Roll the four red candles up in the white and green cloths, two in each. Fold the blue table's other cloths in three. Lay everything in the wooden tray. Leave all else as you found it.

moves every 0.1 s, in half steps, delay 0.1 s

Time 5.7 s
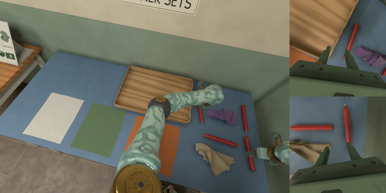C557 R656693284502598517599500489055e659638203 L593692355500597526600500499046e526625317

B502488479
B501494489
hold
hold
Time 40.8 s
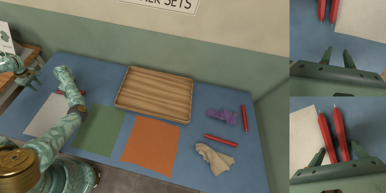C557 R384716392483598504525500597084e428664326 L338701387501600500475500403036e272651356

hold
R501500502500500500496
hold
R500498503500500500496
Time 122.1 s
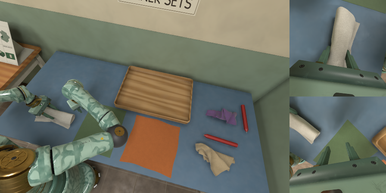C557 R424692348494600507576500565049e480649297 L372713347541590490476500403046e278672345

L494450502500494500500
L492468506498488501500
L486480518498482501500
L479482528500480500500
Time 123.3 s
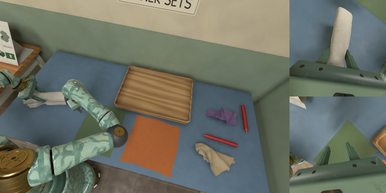C557 R424692348494600507576500565049e480649297 L356700370542591506514500401046e265662347

L459494570500478500500
L463496567500476500500
L466496562500474500500
L467496559502472499500
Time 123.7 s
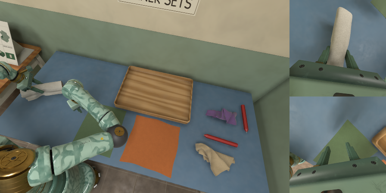C557 R424692348494600507576500565049e480649297 L347699387540591513532499405046e261659347

L468496558502472499500
L468498558500470500500
L467500559500470500500
L465500560501470502500
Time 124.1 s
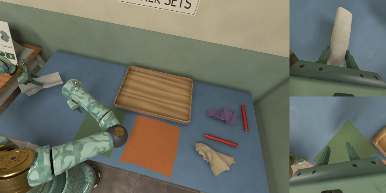C557 R424692348494600507576500565049e480649297 L340699400536591521552499415046e261657348

L468498561503470500500
L468498561502470499500
L469500560500470500500
L472500560500470500500
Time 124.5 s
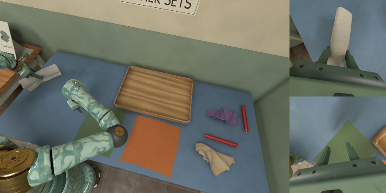C557 R424692348494600507576500565049e480649297 L333700413530591529570500428046e263656350

L475500561502470499500
L478502561502470499500
L481502559500470500500
L484502559500470500500
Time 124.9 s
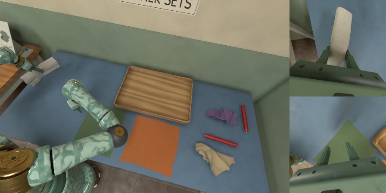C557 R424692348494600507576500565049e480649297 L328701426523591535584500446046e269655353

L488504558503470500500
L495506561503472500500
L499514563500476500500
L503522562502480499500
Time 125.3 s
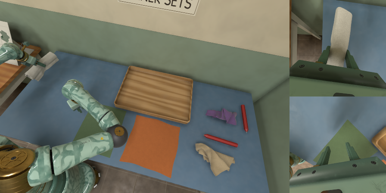C557 R424692348494600507576500565049e480649297 L326703439515591539594500465046e281653358

L509530543503484500500
L517534520503488500500
L534536500
L551536488500498500500
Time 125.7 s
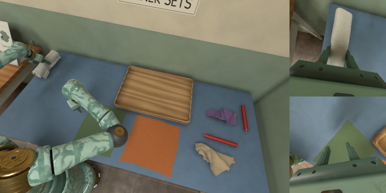C557 R424692348494600507576500565049e480649297 L328710447511591541597500475046e292653360

L558528485
L558518485
L548508487
L535502490
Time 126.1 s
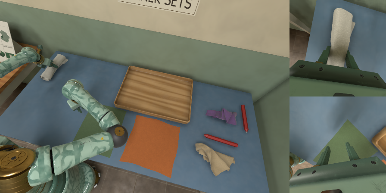C557 R424692348494600507576500565049e480649297 L340716444510591541597500475046e301654359

L518498494
hold
hold
hold
hold
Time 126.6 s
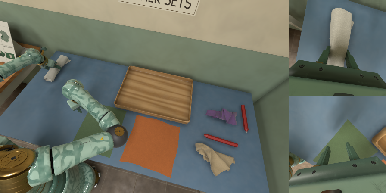C557 R424692348494600507576500565049e480649297 L344716443510591541597500475046e302654359

hold
hold
L502496499
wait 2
L499498498
hold
L499500498
L500502500
L500504500
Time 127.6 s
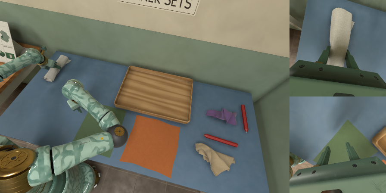C557 R424692348494600507576500565049e480649297 L344716443510591541597500475046e302654359

L500504500
L499504498
L499504498
L499502498
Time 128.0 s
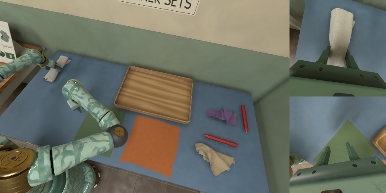C557 R424692348494600507576500565049e480649297 L344717443510591541597500475046e303655359

L500502500
L500504500
L500504500
hold
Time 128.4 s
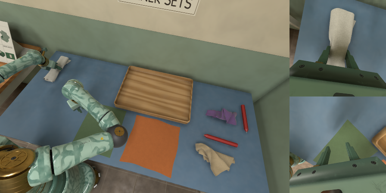C557 R424692348494600507576500565049e480649297 L344718443510591541597500475046e303655359

L499498498
hold
hold
hold
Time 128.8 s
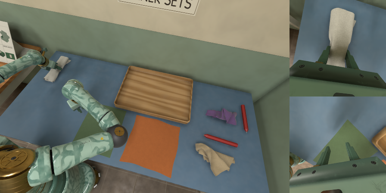C557 R424692348494600507576500565049e480649297 L344718443510591541597500475046e303655359

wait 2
L502498499500500500490
hold
L499500498500500500509
hold
L499500498500500500522
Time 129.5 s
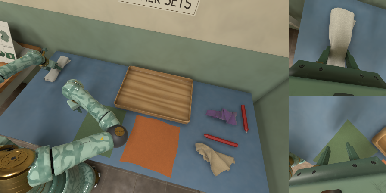C557 R424692348494600507576500565049e480649297 L344718443511591541597500475046e303655359

hold
L500498500
hold
hold
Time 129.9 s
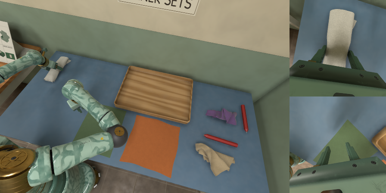C557 R424692348494600507576500565049e480649297 L344718443511591541597500475068e303655359

hold
R510496510501506502500 L500478493
R523494521505512504500 L497458485
R534492532506518505500 L493442473500504500500
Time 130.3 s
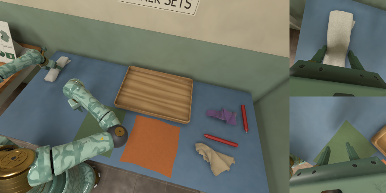C557 R426692350493599509578500562049e480649296 L344714442510591541597500475068e299655359

R544492542508524507500 L495434459498510501495
R548492549509526506500 L507436445498520501500
R551492549510526503500 L523442433497530502492
R551492549510526503500 L539452422497536502500
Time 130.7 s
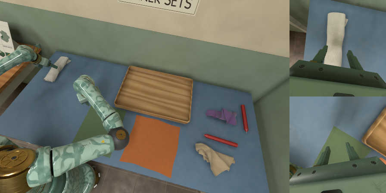C557 R436690360492598516588500547049e481648294 L345701431515591539593501462059e288656358

R551492549511526505500 L550458416497536502496
R547496547511526505500 L557470416497536502500
R542496544510524503500 L561478421496536501500
R538498542508520501500 L560488426496538501500
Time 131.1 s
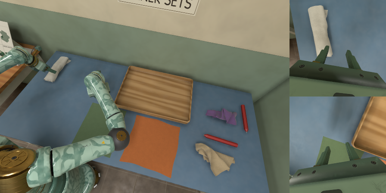C557 R446689370492597523595500531049e482648293 L355694416522592533581501442055e285657357

R535498541507518500500 L557492433497538502500
R534498540506516501500 L560496436498538504500
R534496537506514501497 L560496436500538503497
R533498535507514500500 L561496438498538501500
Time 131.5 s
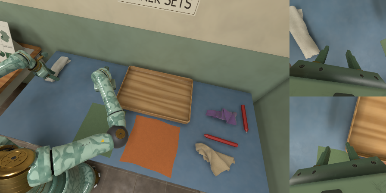C557 R454689379494596528598500519049e480648296 L367692402529593525562501422054e288658357

R532498536506516498500 L563496437498538501500
R532498536506516498500 L564496438500536503500
R530498535506516501500 L567498439500536503500
R529498533506514501500 L569498442498536501500
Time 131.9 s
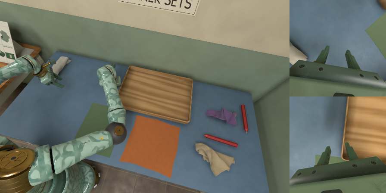C557 R462689388498594533600500506046e478649300 L383692387533593514535502407052e298658357

R528498531506514498500 L570498444498536501497
R525498531506516498500 L570498444498536501500
R524498529507516500500 L573496444500538500500
R523498528507514500500 L577498446501538502500
